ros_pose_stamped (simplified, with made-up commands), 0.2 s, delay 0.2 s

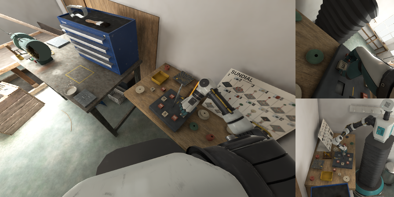R 297 -332 60, 4 13 -99, -47 88 10, 16, tips 14 24 124, 15 65 125, 6 45 63, -10 43 56, -22 42 51. Base. Camera 61 -23 679, 55 -14 -82, -25 -97 0
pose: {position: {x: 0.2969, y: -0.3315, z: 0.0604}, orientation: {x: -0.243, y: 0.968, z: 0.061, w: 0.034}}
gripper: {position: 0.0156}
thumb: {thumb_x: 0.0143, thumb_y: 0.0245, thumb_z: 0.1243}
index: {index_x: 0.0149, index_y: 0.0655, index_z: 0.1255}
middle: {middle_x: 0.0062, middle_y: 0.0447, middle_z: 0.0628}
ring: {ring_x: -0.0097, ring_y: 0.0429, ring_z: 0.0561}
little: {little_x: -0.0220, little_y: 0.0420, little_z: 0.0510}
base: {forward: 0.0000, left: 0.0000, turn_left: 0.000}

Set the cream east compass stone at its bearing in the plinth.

pose: {position: {x: 0.2970, y: -0.3341, z: 0.0571}, orientation: {x: -0.239, y: 0.969, z: 0.050, w: 0.028}}
gripper: {position: 0.0007}
thumb: {thumb_x: 0.0162, thumb_y: 0.0459, thumb_z: 0.1185}
index: {index_x: 0.0183, index_y: 0.0447, index_z: 0.1186}
middle: {middle_x: 0.0062, middle_y: 0.0448, middle_z: 0.0628}
ring: {ring_x: -0.0099, ring_y: 0.0423, ring_z: 0.0559}
little: {little_x: -0.0213, little_y: 0.0412, little_z: 0.0517}
base: {forward: 0.0002, left: 0.0000, turn_left: 0.000}
